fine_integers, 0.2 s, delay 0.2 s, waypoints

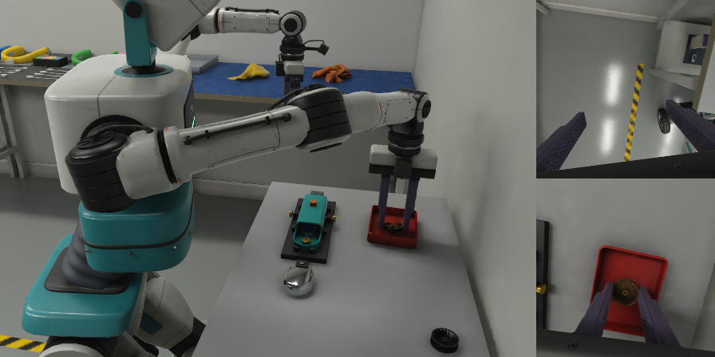R 565 21 844, 0 0 -100, 96 -27 0, 40. L 387 454 940, 0 0 -100, 0 -100 0, 128. Base. Camera 224 -868 1373, 7 90 -43, 100 -7 1
56514,2114,84405,-25023,-18961,54,3977,38736,45418,94010,-31414,-20,-2,12800,0,0,0

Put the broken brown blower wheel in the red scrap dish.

56541,2127,84324,-25047,-18977,-56,5678,38732,45419,94013,-31414,-19,-2,12800,-48,5,-4
